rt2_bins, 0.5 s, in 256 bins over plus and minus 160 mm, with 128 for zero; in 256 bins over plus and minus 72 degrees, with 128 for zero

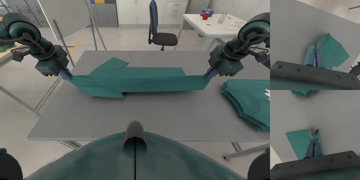R 453 -325 960, 22 0 -98, -98 1 -22, 5. L 455 297 960, 23 -1 -97, 97 -1 23, 4. Base. Head 0 49. Camera 108 0 1261, 66 0 -75, 0 -100 0

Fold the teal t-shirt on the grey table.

0 110 128 102 128 123 128 242 110 128 103 128 123 128 255 128 128 128 128 128
